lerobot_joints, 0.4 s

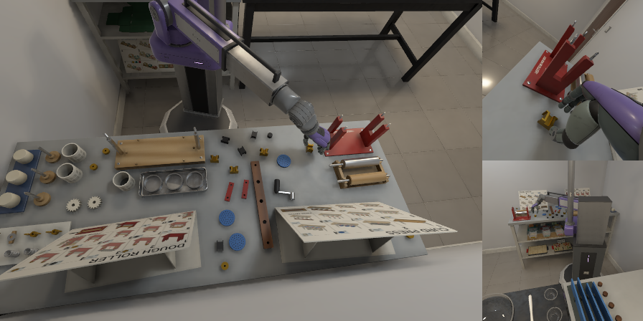R joints -53 89 207 26 -61 -46, 449 660 919, 0 0 -100, -3 100 0, 38, tips 15 21 122, 21 74 123, 4 74 123, -12 75 120, -27 76 107. Torso joints 637. Base. Camera 962 386 1705, -44 -1 -90, -16 98 7
{"j1.pos": -52.6, "j2.pos": 88.6, "j3.pos": 207.1, "j4.pos": 26.0, "j5.pos": -60.6, "j6.pos": -46.2, "grip.pos": 41, "thumb_x.pos": 15.2, "thumb_y.pos": 21.0, "thumb_z.pos": 122.4, "index_x.pos": 21.1, "index_y.pos": 73.8, "index_z.pos": 123.2, "middle_x.pos": 4.0, "middle_y.pos": 74.0, "middle_z.pos": 123.0, "ring_x.pos": -12.4, "ring_y.pos": 74.7, "ring_z.pos": 119.8, "little_x.pos": -27.4, "little_y.pos": 76.3, "little_z.pos": 107.4, "t1.pos": 637.0, "forward.pos": 0.0, "left.pos": 0.0, "turn_left.pos": 0.0}

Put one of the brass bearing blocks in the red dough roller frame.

{"j1.pos": -53.4, "j2.pos": 85.8, "j3.pos": 204.4, "j4.pos": 25.7, "j5.pos": -57.7, "j6.pos": -46.8, "grip.pos": 35, "thumb_x.pos": 15.2, "thumb_y.pos": 23.6, "thumb_z.pos": 122.2, "index_x.pos": 21.1, "index_y.pos": 71.1, "index_z.pos": 123.2, "middle_x.pos": 4.0, "middle_y.pos": 71.9, "middle_z.pos": 123.0, "ring_x.pos": -12.4, "ring_y.pos": 71.8, "ring_z.pos": 119.8, "little_x.pos": -27.4, "little_y.pos": 74.3, "little_z.pos": 107.4, "t1.pos": 637.0, "forward.pos": 0.0, "left.pos": 0.0, "turn_left.pos": 0.0}
